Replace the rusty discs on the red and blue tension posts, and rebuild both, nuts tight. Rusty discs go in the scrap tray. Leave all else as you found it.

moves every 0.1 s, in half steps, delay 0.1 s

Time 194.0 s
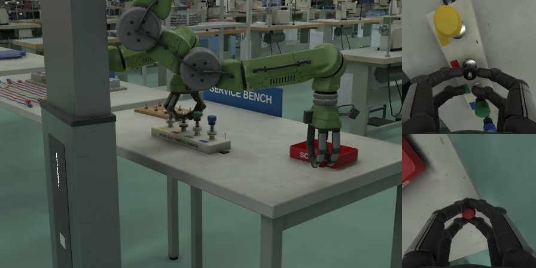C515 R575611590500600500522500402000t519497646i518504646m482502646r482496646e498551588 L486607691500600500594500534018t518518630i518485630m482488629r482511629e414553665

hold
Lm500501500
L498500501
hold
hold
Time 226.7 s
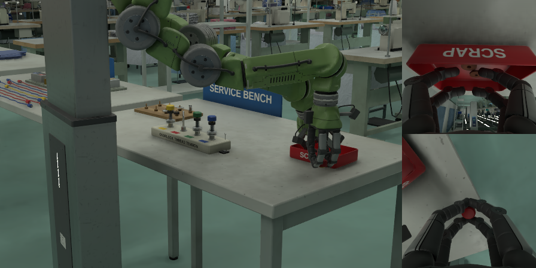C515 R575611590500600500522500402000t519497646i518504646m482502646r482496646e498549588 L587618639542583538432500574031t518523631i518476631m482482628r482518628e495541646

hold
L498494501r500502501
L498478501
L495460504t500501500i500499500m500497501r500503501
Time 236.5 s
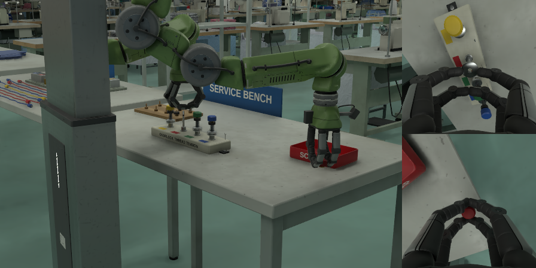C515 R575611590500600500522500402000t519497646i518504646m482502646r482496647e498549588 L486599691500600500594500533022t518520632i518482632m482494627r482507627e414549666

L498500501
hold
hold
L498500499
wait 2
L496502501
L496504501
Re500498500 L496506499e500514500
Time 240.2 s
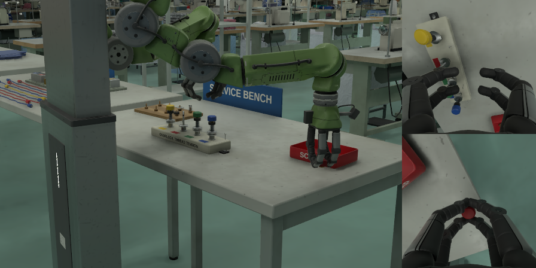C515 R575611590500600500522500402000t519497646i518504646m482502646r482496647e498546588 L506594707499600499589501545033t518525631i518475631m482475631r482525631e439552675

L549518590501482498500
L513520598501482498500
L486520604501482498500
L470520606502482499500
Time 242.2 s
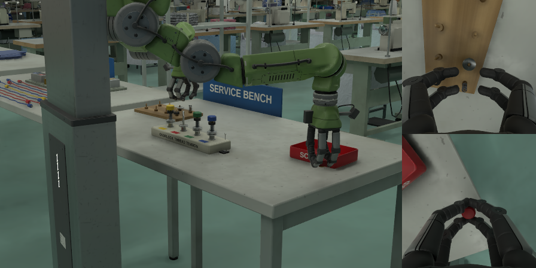C515 R575611591500600500522500402000t519497646i518504646m482502646r482496647e498546588 L482611790500600499559501581033t518525631i518475631m482475631r482525631e454550718

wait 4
L499498496
hold
hold
L499498498
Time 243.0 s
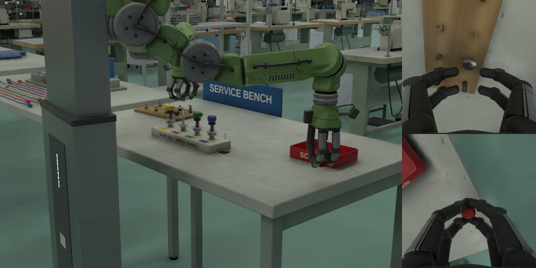C515 R575611591500600500522500402000t519497646i518504646m482502646r482496647e498546588 L482611790500600500559500581033t518525631i518475631m482475631r482525631e454551718

L499502498
L499518498
L499536498
L499542496
L499534498t500495500i500503500m500503500r500497500
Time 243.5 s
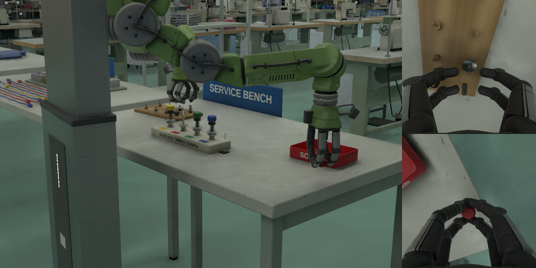C515 R575611591500600500522500402000t519497646i518504646m482502646r482496647e498546588 L482616790500600500559501581033t518525631i518475631m482475631r482525631e454552718

L499520498t500493500i500509500m500508500r500492500
L499508496i500510500m500510500r500490500
Li500505500m500505500r500495500
Lt500503499i500500499m500505500r500495500
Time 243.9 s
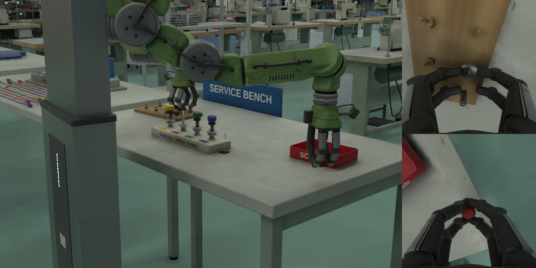C515 R575611591500600500522500402000t519497646i518504646m482502646r482496647e498546588 L482620790500600500559500581023t518520631i518481632m482483631r482517631e454553718

L499502498t500500498i500505497m500503498r500497498
Lt500499498i500506497m500503498r500496498
Lt500496499i500507498m500504498r500496498
Li500507498
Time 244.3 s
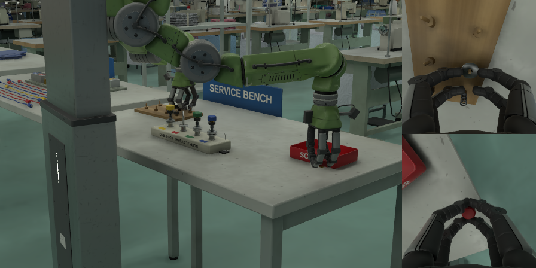C515 R575611591500600500522500402000t519497646i518504646m482502646r482496647e498546588 L482620790500600500559500581023t518521630i518482630m482486629r482513629e454553718

hold
L499498498
L499492498
L499474498
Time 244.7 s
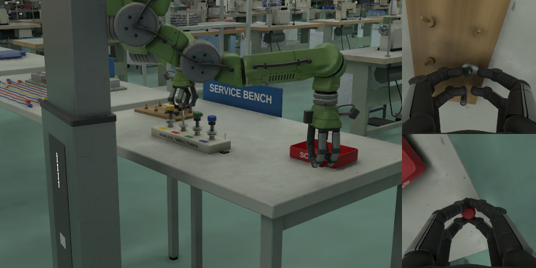C515 R575611591500600500522500402000t519497646i518504646m482502646r482496647e498546588 L482620790500600500559500581022t518521631i518482631m482489628r482511628e454553718

L501454496t500495498i500508497m500501499r500499499
L511444474500502500500
L526446447500508500500t500492497i500511496m500505499r500495499e504508463
L542458421500512500500t500491496i500512494m500505498r500495498
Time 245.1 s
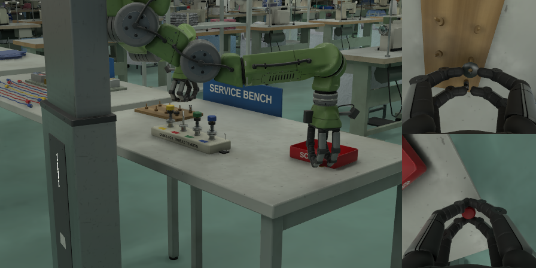C515 R575611591500600500522500402000t519497646i518504646m482502646r482496647e498546588 L484611786500600500560500580022t518521631i518483631m482490628r482510628e454552716

L550470405500514500500t500490496i500513494m500505498r500495498
L553478400498516501500t500490495i500515493m500504498r500496498
L554482397498516501500
L556482399498516499500t500489494i500516491m500504498r500496498
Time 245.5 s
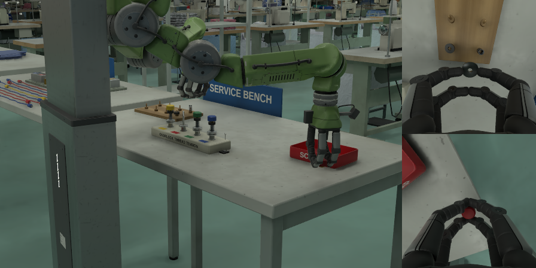C515 R575611590500600500522500402000t519497646i518504646m482502646r482496647e498547588 L495604765500600501569499573022t518520632i518483632m482494626r482506627e454555701

L554482397498516499500
L554482397498516501500
L554482397498516501500
L554482399498516501500
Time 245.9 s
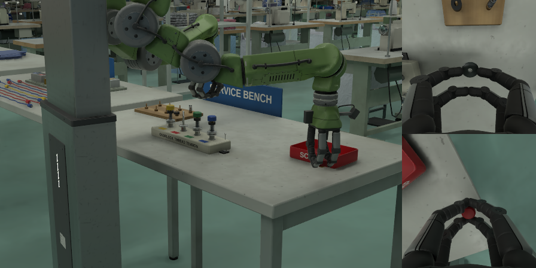C515 R575611590500600500522500402000t519497646i518504646m482502646r482496647e498547588 L507601744500600501576499564022t518520632i518482632m482494626r482506627e453555690

L552482398498516501500
L543480394498518499500
L527480390498518499500
L493480394498520499500
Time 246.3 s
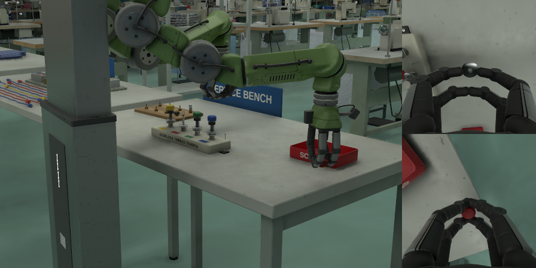C515 R575611590500600500522500402000t519497646i518504646m482502646r482496647e498547588 L515597725500600501583499556022t518520632i518482632m482494626r482506627e453553685

L458480402498520501500
L427482413498518501500
L411486421496516501500e408494455
L407492429496516501500e405496458
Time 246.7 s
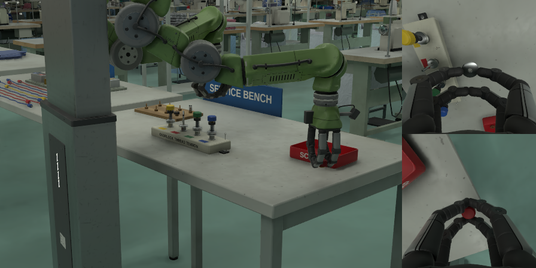C515 R575611590500600500522500402000t519497646i518504646m482502646r482496647e498547588 L506593705501600501590499544022t518520632i518482632m482494626r482506627e440552675

Re500500500 L410498434498516501500e404496463
L424514445499514502500
L442526458499510502500
L468532476
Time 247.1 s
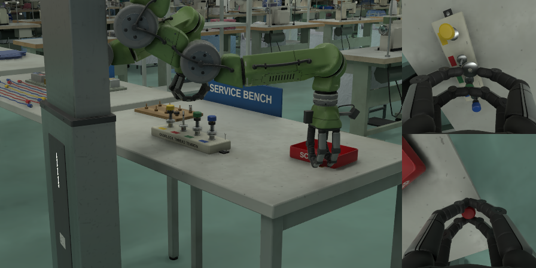C515 R575611590500600500522500402000t519497646i518504646m482502646r482496647e498547588 L488595692501600501594499534022t518520632i518482632m482494626r482506627e417552667

L487530489
L498520499
hold
L498500501
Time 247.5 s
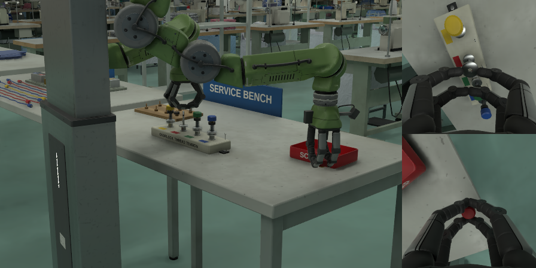C515 R575611590500600500522500402000t519497646i518504646m482502646r482496647e498547588 L486599691500600500594500534022t518520632i518482632m482494626r482506627e415553666

hold
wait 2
L498500501
L496500501
hold
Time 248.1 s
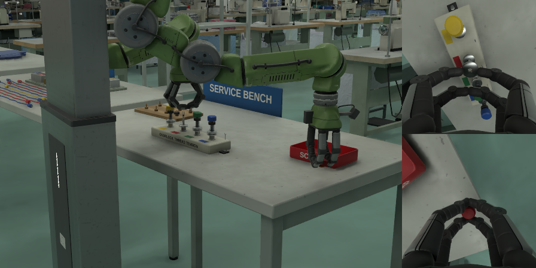C515 R575611590500600500522500402000t519497646i518504646m482502646r482496647e498547588 L486599691500600500594500534022t518520632i518482632m482494626r482506627e415553666

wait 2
L498502499
L497506497
L497508497
L499508498
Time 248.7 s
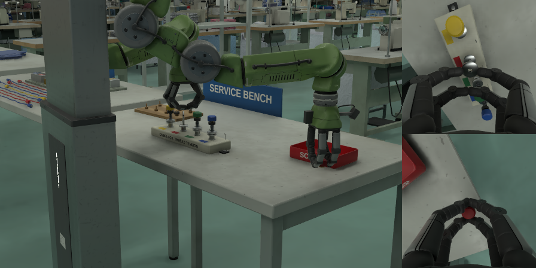C515 R575611590500600500522500402000t519497646i518504646m482502646r482496647e498547588 L486600691500600500594500534022t518520632i518482632m482494626r482506627e415554666

L500510500
L498514501
L498522501
L500530500
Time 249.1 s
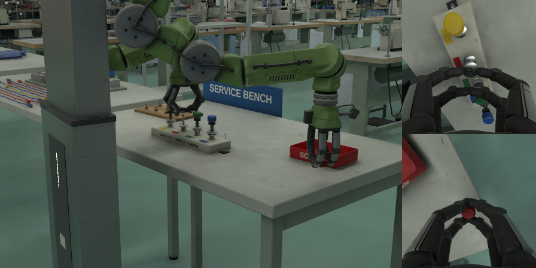C515 R575611590500600500522500402000t519497646i518504646m482502646r482496647e498547588 L486602691500600500594500534022t518520632i518483632m482494626r482506627e414555666

L498538499
L498538499t500491496i500513494m500503499
L498532501t500497498i500505498m500501499r500499499
L498522501t500501500i500499500m500499500r500501500
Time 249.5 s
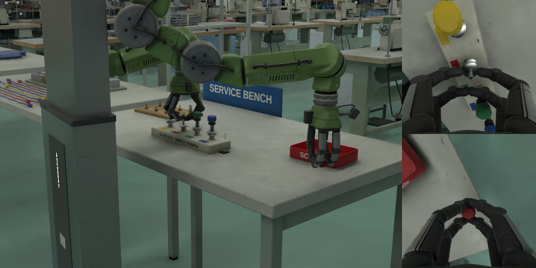C515 R575611590500600500522500402000t519497646i518504646m482502646r482496647e498547588 L486610691500600500594500534021t519520632i518483632m482494627r482506627e414558666

L500510500t500502500
L499502498t500502500i500497500m500498500r500502500
Lt500503500i500497500m500497500r500503500
Lt500505500i500494500m500492501r500508501
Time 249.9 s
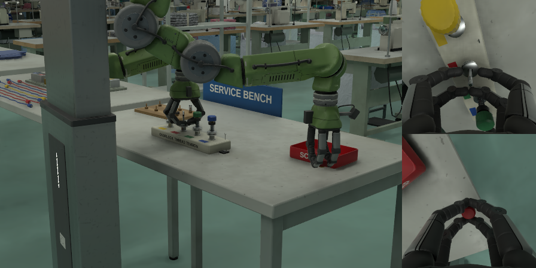C515 R575611590500600500522500402000t519497646i518504646m482502646r482496647e498547588 L486612691500600500594500534025t519522632i518481632m482492627r482508627e414558666

L498500501t500503499i500496499m500488502r500512502
Lt500500499i500498499m500489503r500511503
Lt500498499
Lt500498500m500496502r500504502
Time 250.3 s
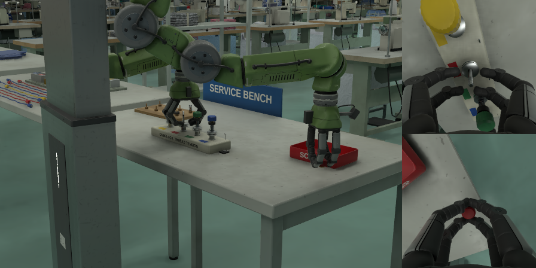C515 R575611590500600500522500402000t519497646i518504646m482502646r482496647e498547588 L486612691500600500594500534032t518525631i518477631m482481629r482519629e413558666

L498496501t500498500
L498482501t500499500
L499464498
L499444498r500501500
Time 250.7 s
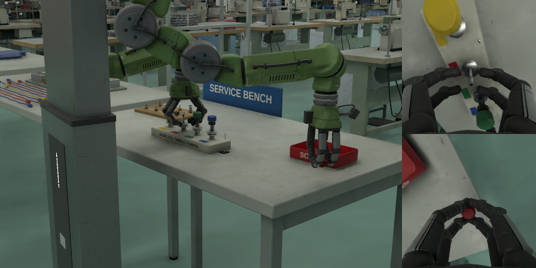C515 R575611590500600500522500402000t519497646i518504646m482502646r482496647e498547588 L486610691500600500594500534030t519523631i518477631m482478630r482522630e414557666

L501432502t500497500i500503500m500502500r500497500
L512430511500498500500t500498500i500502499r500498500
L527436521498494501500t500496498i500506497m500506498r500494498
L551460542498488501500t500499500i500501500m500501500r500499500
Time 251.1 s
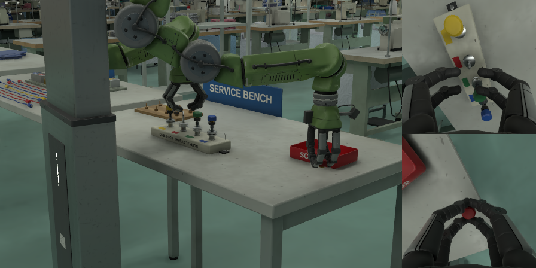C515 R575611590500600500522500402000t519497646i518504646m482502646r482496647e498547588 L487598692500600500594499534026t519521631i518479631m482479630r482520630e416553666

L573484560500484500500t500498499i500505499m500504499r500496499
L584502570500484500500t500500501i500501501m500500501r500500501
L583510572502482499500t500499500i500502500m500502500r500497500
L569516580502480499500t500496498i500506497m500507497r500493497
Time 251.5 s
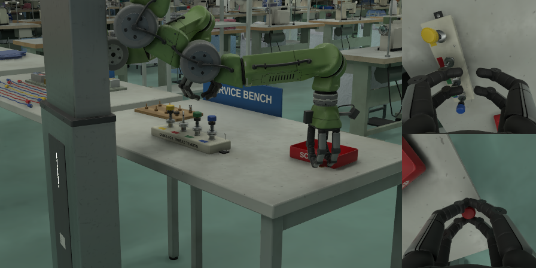C515 R575611590500600500522500402000t519497646i518504646m482502646r482496647e498547588 L503593704499600499590501545020t518519630i518483630m482483630r482517630e438551674

L547520591501480498500t500499501i500499501m500499501r500501501
L518524599501480498500t500500501r500503501
L494524604501480498500m500496502
L478522604502480499500
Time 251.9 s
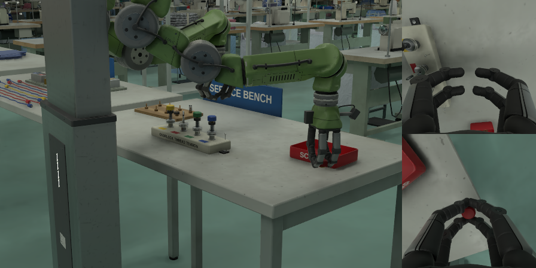C515 R575611590500600500522500402000t519497646i518504646m482502646r482496647e498547588 L511597721499600499583501556018t519517630i518483630m482484630r482516630e448553681

L469522604504480499500
L464522602504482499500
L461522603502482499500
L458520601502482499500
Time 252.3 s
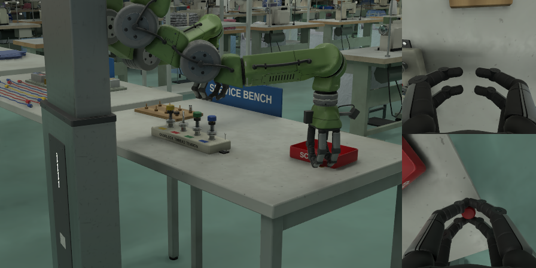C515 R575611590500600500522500402000t519497646i518504646m482502646r482496647e498547588 L505602745500600499574501568020t518518631i518482631m482482631r482518630e453554692

L458520601504482499500
L459522597504484499500
L460520594502484499500
L465518581502486501500
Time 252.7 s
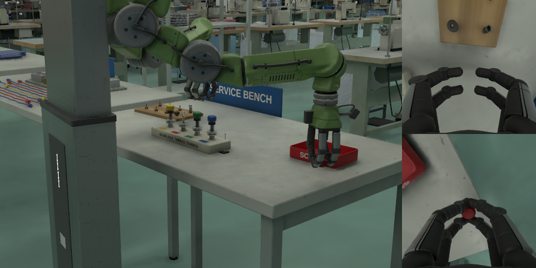C515 R575611591500600500522500402000t519497646i518504646m482502646r482496647e498547588 L497607766500600499565501576020t519518631i518482631m482482631r482518630e455554704

L473516566502488501500
L481516543502492499500
L486514525504496499500
L493510510
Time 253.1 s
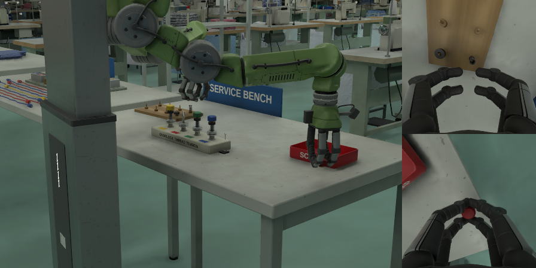C515 R575611591500600500522500402000t519497646i518504646m482502646r482496647e498547588 L493610778500600499559501581020t518518631i518482631m482482631r482518630e456552711

hold
hold
hold
hold
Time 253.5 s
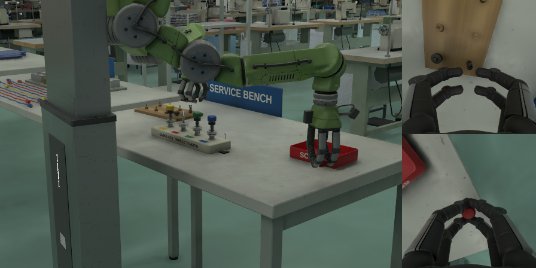C515 R575611591500600500522500402000t519497646i518504646m482502646r482496647e498547588 L492611779500600500559500581020t518518631i518482631m482482631r482518630e456553711

hold
L501498496
hold
hold
hold
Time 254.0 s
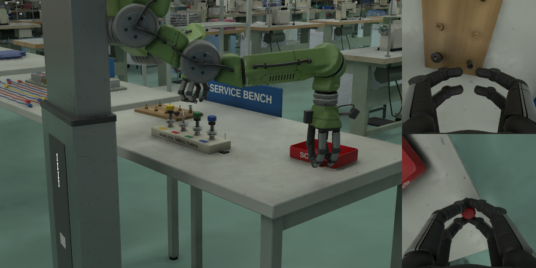C515 R575611591500600500522500402000t519497646i518504646m482502646r482496647e498547588 L492611779500600500559500581020t519518631i518482631m482482631r482518630e456553711

L498516501
L499534502t500496500i500503500m500503500r500498500
L500538500t500494500i500505500m500505500r500495500
L500528500500498500500i500505500
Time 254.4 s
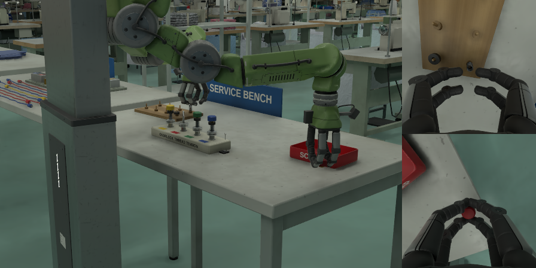C515 R575611591500600500522500402000t519497646i518504646m482502646r482496647e498547588 L492616779500600500559500581017t519516631i518483631m482483631r482517630e456554711

L499516498t500497500i500505500m500504500r500495500
Lt500500499i500503499m500502499r500498499
Lt500499498i500504497m500503498r500498498
hold
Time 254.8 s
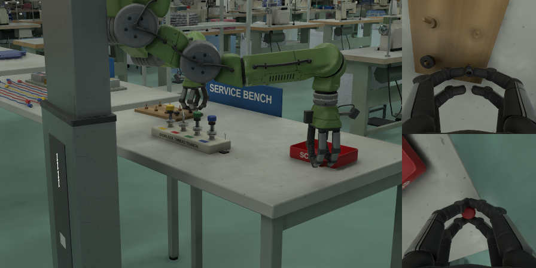C515 R575611591500600500522500402000t519497646i518504646m482502646r482496647e498547588 L493619779500600500558500582010t519513631i518487631m482488630r482512630e456555711

Lt500497499i500504498m500503499r500498499
hold
Li500503500
L498494499i500503499r500499500
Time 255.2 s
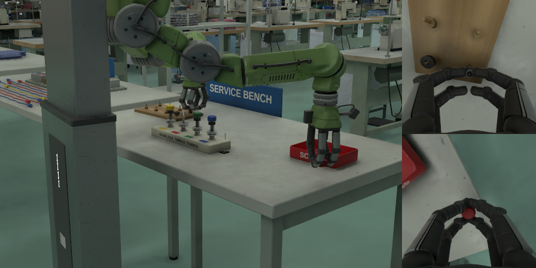C515 R575611591500600500522500402000t519497646i518504646m482502646r482496647e498547588 L493619779500600500558500582009t519512630i518488630m482491629r482510628e456555711

L498488499
L499474498
L501462496500502500500t500497499i500505498m500501500r500499500
L509454473500506500500
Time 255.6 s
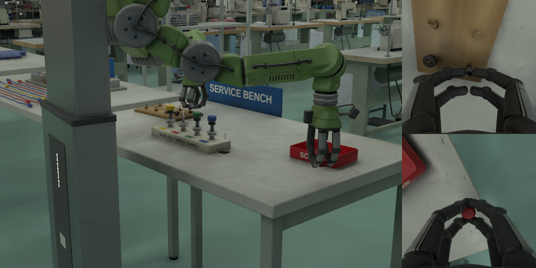C515 R575611591500600500522500402000t519497646i518504646m482502646r482496647e498547588 L492615779500600500558500582009t519512630i518487630m482491629r482510628e456554711

L522454446500510500500
L533462420500512500500
L540470406498516501500
L541476397498518501500
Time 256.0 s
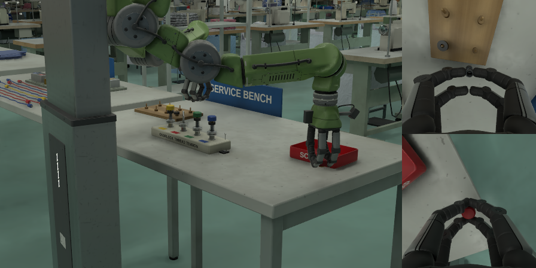C515 R575611591500600500522500402000t519497646i518504646m482502646r482496647e498547588 L498607767500600501564499577008t519512631i518488630m482492629r482509628e455554701

L543480396498518501500
L543480396498518501500
L543480396498518501500
L543480396498518499500
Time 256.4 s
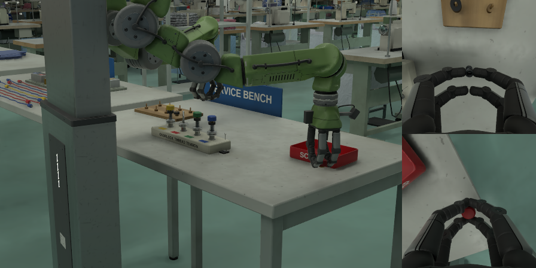C515 R575611590500600500522500402000t519497646i518504646m482502646r482496647e498547588 L506602746500600501573500568008t519512631i518488630m482492629r482509628e453554690

L541480395498518499500
L532478393498518501500
L519476393498520501500
L491476396498520501500
